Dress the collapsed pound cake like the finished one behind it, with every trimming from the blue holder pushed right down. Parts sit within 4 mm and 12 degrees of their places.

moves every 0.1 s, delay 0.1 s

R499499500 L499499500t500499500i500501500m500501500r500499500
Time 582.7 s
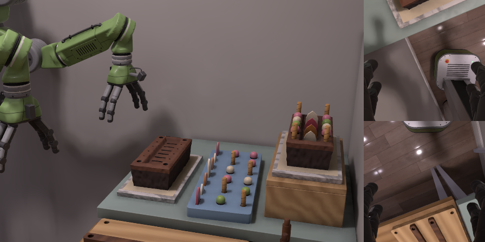C519 R407611511500600500564500577126t518426647i518574647m482574647r482426647e335567532 L456611599500600500436500423126t518574647i518426647m482426647r482574647e384571613

R495500500 L500500492499500499500t500494500i500506500m500506500r500494500
R489501499 L502501479498499498500t500488500i500512500m500512500r500488500
R482503498 L505503465497498497500t500489500i500512500m500512500r500489500
R478503498e483508503 L507503454496498495500t500491500i500511500m500511500r500489500e505501495
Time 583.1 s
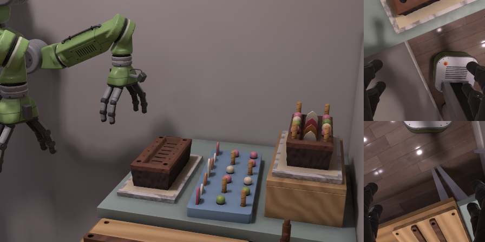C519 R404612511500600500564500577126t518426647i518574647m482574647r482426647e333567532 L457612593501600498437500423113t518565647i518435647m482435647r482565647e384571613

R476503498 L507505446495498494500t500494500i500511500m500511500r500489500
R475504498 L508505441494498493500t500495500i500511500m500511500r500489500
R474504498 L508506437493498492500t500495500i500511500m500511500r500489500
R474505498 L508507435493498491500t500493500i500511500m500511500r500489500
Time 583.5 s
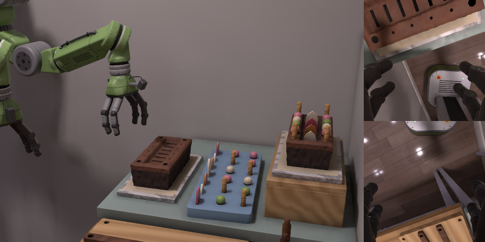C519 R395613510500600500564500577126t518426647i518574647m482574647r482426647e325570534 L461614570510599492439500421092t518556647i518449647m482448647r482552647e387572608

R473504498 L508507435493497491500t500492500i500511500m500511500r500489500
R473505498 L508506435493497491500t500492500i500512500m500512500r500489500
R473505498 L507506435493498490500t500491500i500512500m500512500r500488500
R473504498 L507507435493498490500t500491500i500512500m500512500r500488500
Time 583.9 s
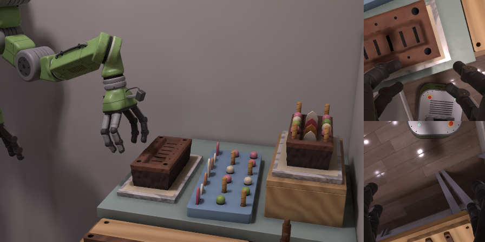C519 R383616509500600500564500577126t518426647i518574647m482574647r482426647e313572537 L465618540523596484442500418066t518545647i518464647m482464647r482537647e393575598

R473504498 L507507436493498490500t500491500i500512500m500512500r500488500
R474504498 L507507437493498490500t500490500i500506500m500506500r500494500
R475505498 L506507440493498490500t500488500i500506500m500506500r500494500
R476504498 L506506444494498491500t500488500
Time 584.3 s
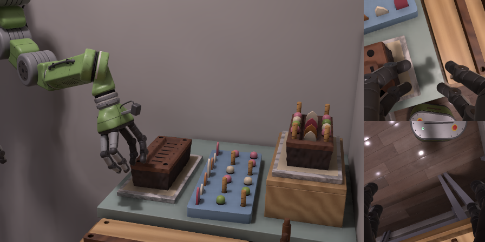C519 R373617508500600500564500577126t518426647i518574647m482574647r482426647e307572540 L468621517534591478445500417045t518535647i518473647m482473647r482527647e396575589

R479504499 L505504452494498492500t500495499i500510498m500510498r500490498
R482503499 L504503462495498493500t500484494i500525490m500525490r500474490
R487502500 L502503476496499495500t500495499i500504499m500504499r500495499
Lt500500501i500492502m500492502r500508502
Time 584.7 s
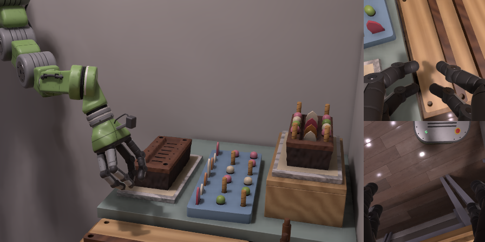C519 R365619507500600500564500577126t518426647i518574647m482574647r482426647e300573544 L471622498544586473447501415014t518520644i518490642m482490642r482510642e398574578

L500499499
hold
hold
hold
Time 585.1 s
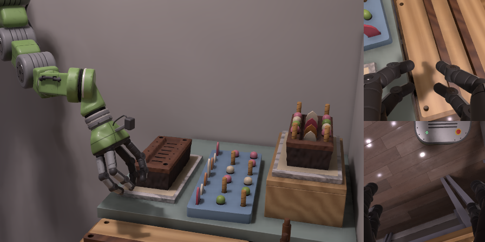C519 R365619507500600500564500577126t518426647i518574647m482574647r482426647e299573544 L471623497545585472447500415030t518523646i518477646m482477646r482523646e398574577

hold
L499499502
hold
hold
L500499501
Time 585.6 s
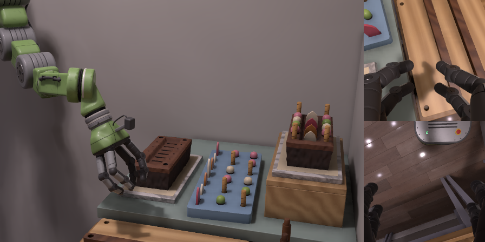C519 R365619507500600500564500577126t518426647i518574647m482574647r482426647e299573544 L471623497545585472447500415030t518523646i518477646m482477646r482523646e398574577

hold
B501500501
B506501505
B516504513
B527507523
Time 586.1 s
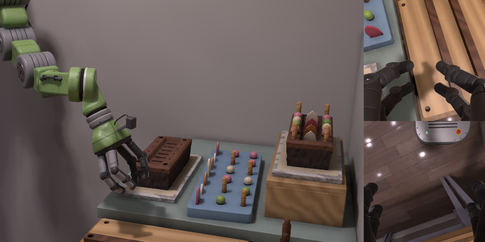C519 R366619507500600500563500578126t518426647i518574647m482574647r482426647e300573544 L473622498545585472448500415030t518523646i518477646m482477646r482523646e399574577

Re501510500 Le499505500 B537510531
B544512538
B550514543
B554515546
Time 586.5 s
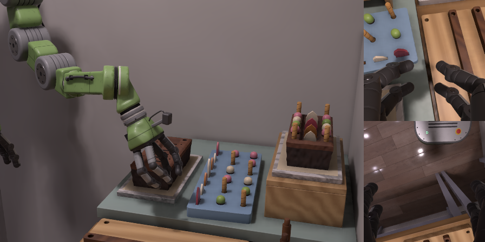C519 R389619504500600500556500583126t518426647i518574647m482574647r482426647e317574536 L496622505548585477456500410030t518523646i518477646m482477646r482523646e413575577

B555515546
R498499502 B553515545
B550514543
B544512539
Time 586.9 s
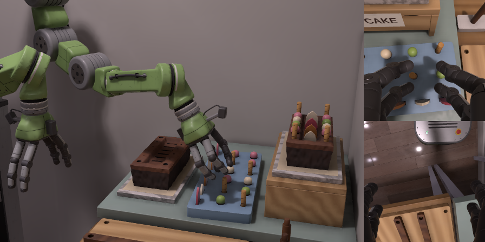C519 R422619505500600500544500590126t518426647i518574647m482574647r482426647e346574527 L528623520550585483468500405030t518523646i518477646m482477646r482523646e435575580

B537510532
B528507524
B518504515
hold
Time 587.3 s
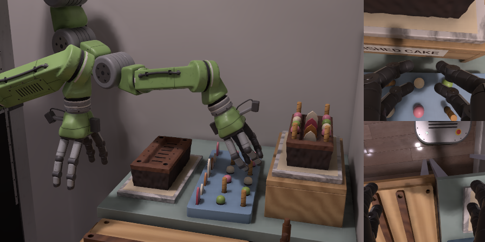C519 R442619508499600500536500593126t518426647i518574647m482574647r482426647e367574523 L547623532551585487477500403030t518523646i518477646m482477646r482523646e450575585

hold
hold
hold
hold
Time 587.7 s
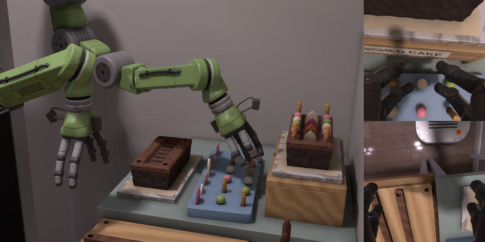C519 R442619508500600500536500593126t518426647i518574647m482574647r482426647e369574522 L546622532552585488477500403030t518523646i518477646m482477646r482523646e452575585

hold
hold
hold
hold
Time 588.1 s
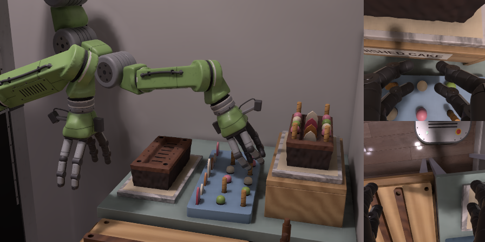C519 R443619507500600500536500593126t518426647i518574647m482574647r482426647e369574522 L548623532551585488477500403030t518523646i518477646m482477646r482523646e452575585

hold
L498501501
L500512502
L500523503
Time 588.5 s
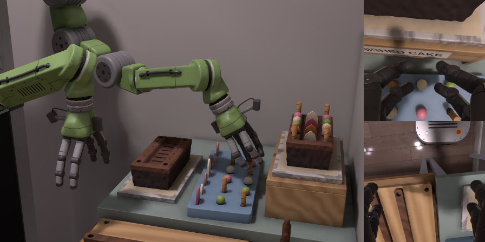C519 R442619508500600500536500593126t518426647i518574647m482574647r482426647e369574522 L547623532552585488477500403030t518523646i518477646m482477646r482523646e452575585

L499527503
L499524502
L499516501
L498509501
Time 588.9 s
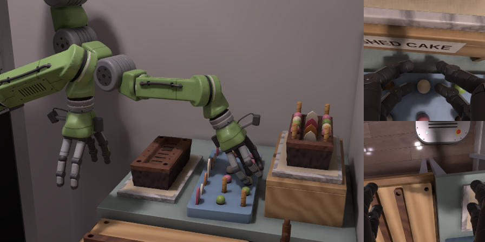C519 R443619508500600500536500593126t518426647i518574647m482574647r482426647e369574522 L547634533551585488477500403030t518523646i518477646m482477646r482523646e452578586

L499503500
hold
hold
hold
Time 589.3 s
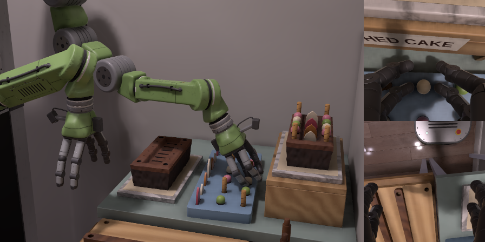C519 R443619508500600500536500593126t518426647i518574647m482574647r482426647e369574522 L547635533551585488477500403030t518523646i518477646m482477646r482523646e452578585

L499501501t500498500i500502500m500502500r500498500
L499502501t500492500i500508500m500508500r500492500
Lt500489500i500511500m500511500r500489500
Lt500495500i500505500m500505500r500495500
Lt500498499i500505498m500505498r500495498
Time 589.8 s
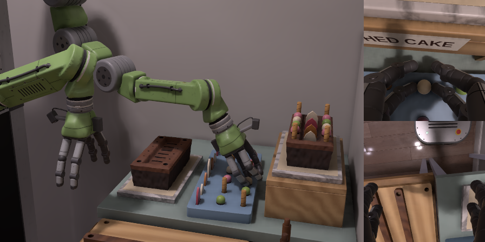C519 R443619508500600500536500593126t518426647i518574647m482574647r482426647e369574522 L547635533552585488477500403013t518514646i518485646m482483647r482518647e452578585

Lt500498498i500505497m500507497r500493497
Lt500495498i500507498m500510497r500490497
Li500505499
hold
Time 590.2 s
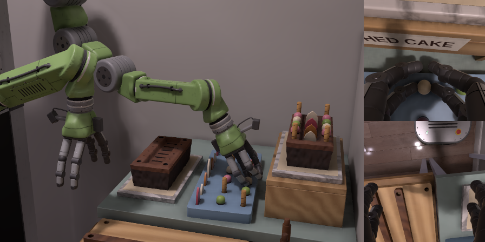C519 R443619508500600500536500593126t518426647i518574647m482574647r482426647e369574522 L547636533552585488477500403005t518511645i518491644m482484646r482517646e452578585

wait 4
L499500501
L500491501
L499480501
L489471504
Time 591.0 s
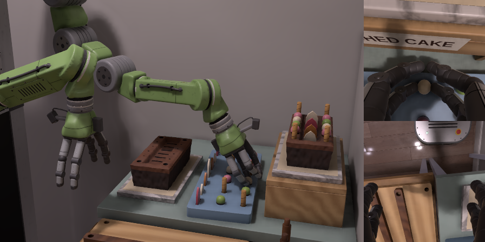C519 R443619508500600500536500593126t518426647i518574647m482574647r482426647e369574522 L547635533551585488477500403001t518510644i518492644m482484646r482516646e452578586

L474471508
L457474514500501500500
L446475518500502500500
L439479522500502500500
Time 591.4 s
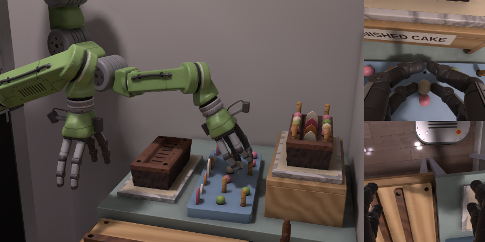C519 R443619507500600500536500593126t518426647i518574647m482574647r482426647e369574522 L538624536552585487477500403001t518510644i518492644m482484646r482516646e444579590

L438482524500502500500
L439487525500502501500
L442489524501502501500
L452493520
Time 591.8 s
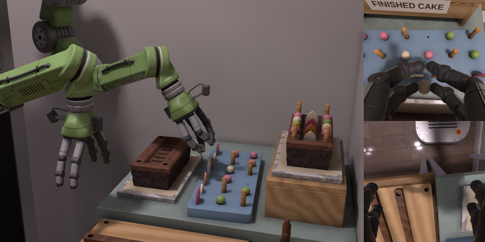C519 R443619508500600500536500593126t518426647i518574647m482574647r482426647e369574522 L513616545552584485473499404001t518510644i518492644m482484646r482516646e424582604

L463496516501501501500e475501523
L479502510
L492506503
L499506500
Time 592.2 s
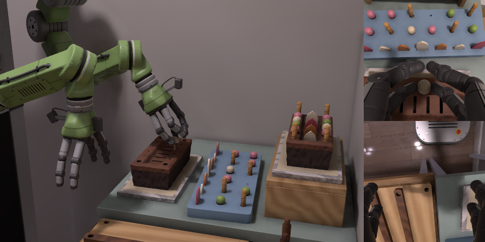C519 R443619508500600500536500593126t518426647i518574647m482574647r482426647e369574522 L498614552551585485472500404001t518510644i518492644m482484646r482516646e413582613

hold
hold
hold
hold
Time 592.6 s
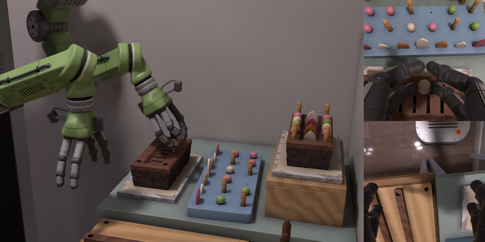C519 R443619508500600500536500593126t518426647i518574647m482574647r482426647e369574522 L498616552551585485472500404001t518510644i518492644m482484646r482516646e413583614

hold
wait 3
L499501500
L499502499
L499504499
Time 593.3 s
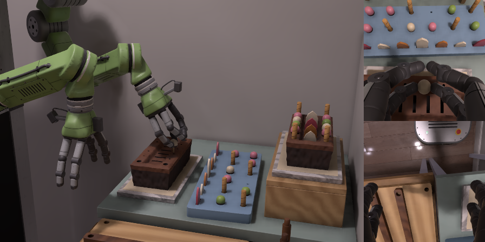C519 R443619508500600500536500593126t518426647i518574647m482574647r482426647e369574522 L497616552551585485472500404001t518510644i518492644m482484646r482516646e413583614

L499505500
L499509501
L500512501
L500512500
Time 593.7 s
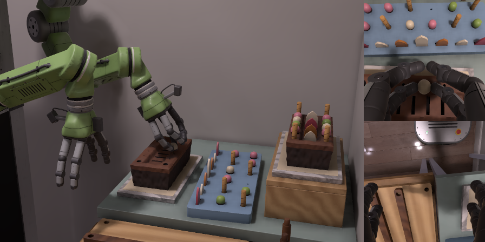C519 R443619508500600500536500593126t518426647i518574647m482574647r482426647e369574522 L497619552551585485472500404001t518510644i518492644m482484646r482516646e413583614

L499509500
hold
hold
hold
hold
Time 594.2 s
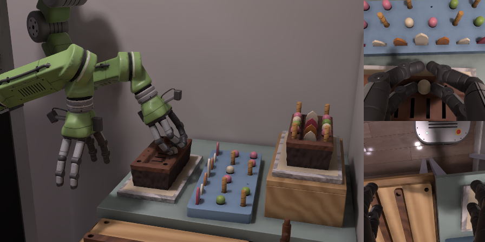C519 R443619508500600500536500593126t518426647i518574647m482574647r482426647e369574522 L498621552551585485472500404001t518510644i518492644m482484646r482516646e412584614

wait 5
L499502501t500501500i500499500m500508497r500493497
L499500501t500505501i500494501m500503498r500497498
L499499501t500511502i500488502m500496500r500504500
L499496500t500512502i500486502m500493500r500507500
L499488500i500489502m500493501r500507501
L501482501
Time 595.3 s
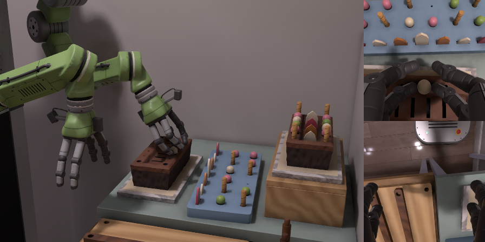C519 R443619508500600500536500593126t518426647i518574647m482574647r482426647e369574522 L497621552551585485472500404021t518520646i518483645m482481646r482520646e413584614

L514485504501500504500r500502500
L531491508502499509500
L546500511504499513500
L554506513505498515500
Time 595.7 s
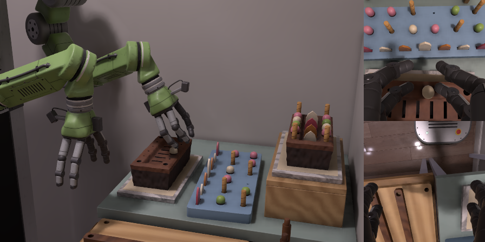C519 R442619508500600500536500593126t518426647i518574647m482574647r482426647e369574522 L503616553546588487472500404030t518523646i518477647m482476647r482524646e418581609

L558510514505498517500
L560512515504498518500
L555512514504498516500
L550511513504498514500
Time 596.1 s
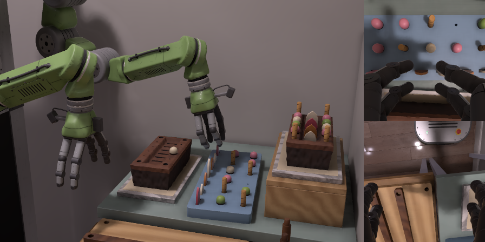C519 R443619507500600500536500593126t518426647i518574647m482574647r482426647e369574522 L529621560520598494475500403031t518523646i518477647m482476647r482524646e451570595

L542510511504499513500
L535508509503499512500
L522505505502499508500
hold
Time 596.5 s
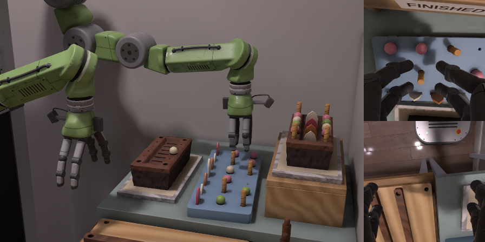C519 R443619508500600500536500593126t518426647i518574647m482574647r482426647e369574522 L544625564503600499477500403031t518523646i518477647m482476647r482524646e470560591

hold
hold
hold
hold
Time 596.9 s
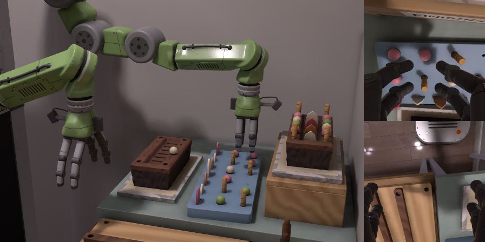C519 R443619508500600500536500593126t518426647i518574647m482574647r482426647e369574522 L546625564500600500477500403031t518523646i518477647m482476647r482524646e474558591

L500500499
hold
hold
hold
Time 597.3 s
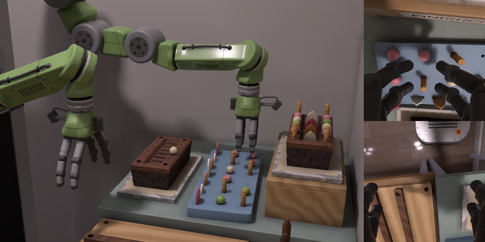C519 R443619508500600500536500593126t518426647i518574647m482574647r482426647e369574522 L547625564500600500477500403031t518523646i518477647m482476647r482524646e474558591

L498510501
L498521501
L499526501
L500521500
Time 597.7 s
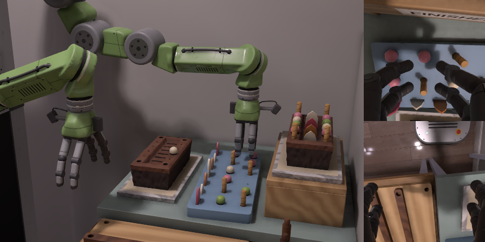C519 R443619508500600500536500593126t518426647i518574647m482574647r482426647e369574522 L546631564500600500477500403031t518523646i518477647m482476647r482524646e474560590

L499515500
L499508500
L499503500
hold
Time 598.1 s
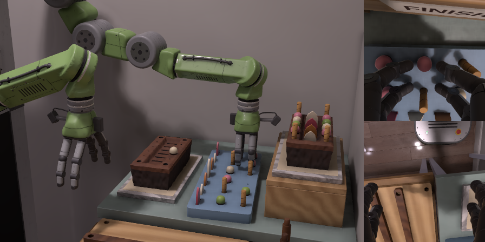C519 R443619508500600500536500593126t518426647i518574647m482574647r482426647e369574522 L547637564500600500477500403031t518523646i518477647m482476647r482524646e475562590

hold
hold
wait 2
L499498501
hold
